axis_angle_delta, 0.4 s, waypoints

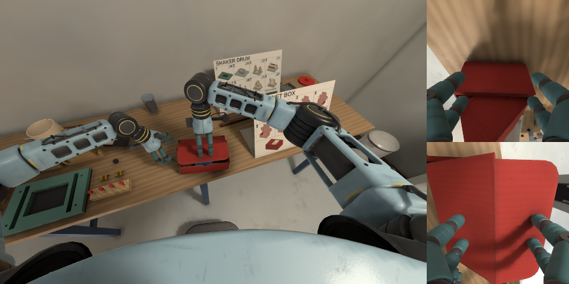R 427 3 189, -22 -1 -98, -97 -5 22, 84, tips 19 -50 131, 19 50 131, -19 50 131, -19 -50 131. L 457 163 110, 6 -40 -92, 100 9 2, 83, tips 19 50 131, 19 -50 131, -19 -50 131, -19 50 131. Base. Head -5 56. Camera 126 -5 652, 55 -5 -83, -9 -100 0

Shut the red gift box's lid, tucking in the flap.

right position: -0.1 0.0 0.0; rotation: -0.04 -0.99 0.16 0.1; gripper: 8.5; thumb: 0.0 0.0 0.0; index: 0.0 0.0 0.0; middle: 0.0 0.1 0.0; ring: 0.0 -0.1 0.0
left position: 0.3 -1.7 -1.0; rotation: 0.50 0.45 -0.74 3.3; gripper: 8.4; thumb: 0.0 0.0 0.0; index: 0.0 0.0 0.0; middle: 0.0 0.0 0.0; ring: 0.0 0.0 0.0
base: 0.0 0.0 0.0
